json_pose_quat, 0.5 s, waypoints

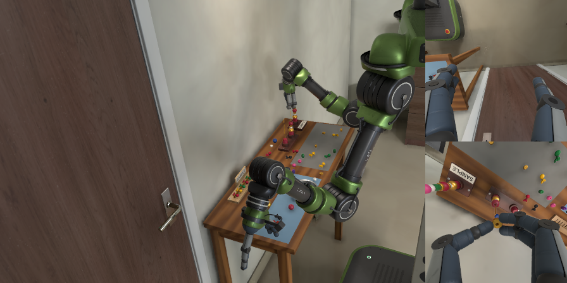R 601 -261 991, 0 0 -100, -63 78 0, 7, tips 0 -13 129, 12 12 131, -12 11 131. L 303 661 1036, 0 0 -100, 13 99 0, 126, tips 0 75 145, 12 -74 147, -12 -74 147. Base. Camera -116 1335 1880, 52 -68 -51, -83 -53 -15
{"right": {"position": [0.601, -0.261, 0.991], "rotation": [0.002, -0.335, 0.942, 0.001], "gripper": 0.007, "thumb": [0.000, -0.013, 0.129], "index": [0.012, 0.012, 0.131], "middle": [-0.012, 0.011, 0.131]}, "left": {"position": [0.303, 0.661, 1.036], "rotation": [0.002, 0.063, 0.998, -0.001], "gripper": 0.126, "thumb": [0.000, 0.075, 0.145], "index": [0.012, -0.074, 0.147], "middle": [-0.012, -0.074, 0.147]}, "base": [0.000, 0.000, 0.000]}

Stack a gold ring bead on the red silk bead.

{"right": {"position": [0.600, -0.263, 0.976], "rotation": [0.000, -0.335, 0.942, 0.003], "gripper": 0.000, "thumb": [0.000, -0.011, 0.128], "index": [0.012, 0.010, 0.130], "middle": [-0.012, 0.009, 0.130]}, "left": {"position": [0.303, 0.660, 1.036], "rotation": [0.002, 0.063, 0.998, 0.000]}}
